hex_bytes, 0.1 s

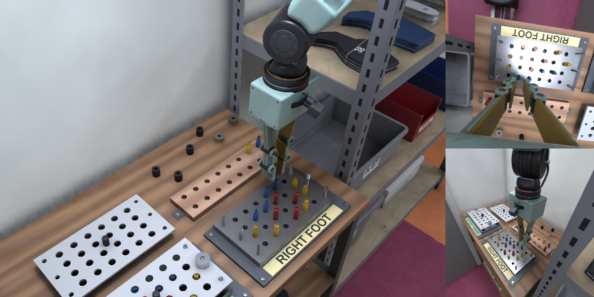R 127 743 750, -1 100 0, -71 0 -70, 20. Base. Camera 1688, 1 68 74, 100 -1 0

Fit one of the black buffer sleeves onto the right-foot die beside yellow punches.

7258927E8800800800E37800800800
